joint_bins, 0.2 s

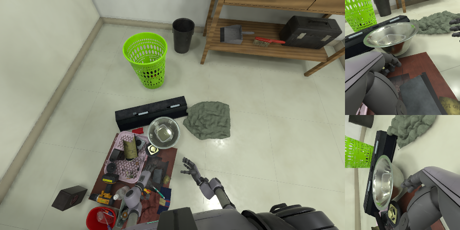R joints -30 4 62 137 -45 -31, 169 -84 177, 48 88 4, 69 -35 -63, 96, tips 15 -10 124, 26 103 125, 5 103 125, -16 103 122, -39 99 105. L joints -35 3 64 -75 29 79, 128 148 114, -8 -38 -92, -97 24 -1, 96, tips 16 23 117, 27 -117 117, 5 -118 118, -17 -118 115, -42 -113 95. Torso joints 17. Base. Head -9 69. Camera 216 -8 1104, 36 -5 -93, -15 -99 0

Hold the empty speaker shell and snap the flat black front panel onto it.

128 129 128 128 128 128 255 128 128 128 128 128 128 128 128 128 128 128 128 128 128 128 105 131 165 150 128 118 255 128 128 128 128 128 128 128 128 128 128 128 128 128 128 128 128 128 128 128 128 128
